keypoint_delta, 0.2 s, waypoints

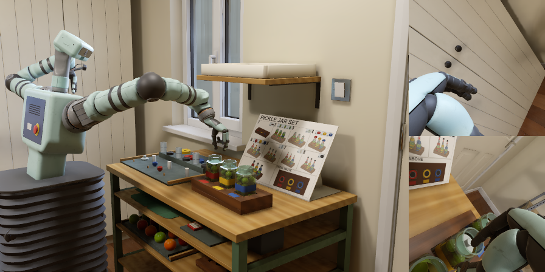R 57 339 1510, 1 100 0, 75 -1 -66, 15, tips 13 20 105, 13 59 105, 6 37 62. L -685 179 2162, 0 100 0, 26 -1 -97, 81, tips 13 10 103, 18 -89 104, 3 -90 105. Base. Camera 525, 0 19 98, 100 1 0

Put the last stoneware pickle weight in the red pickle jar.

R434516596490500495507500505t500500500i500500500m500500500 L500500500499500501501500501 B500500500
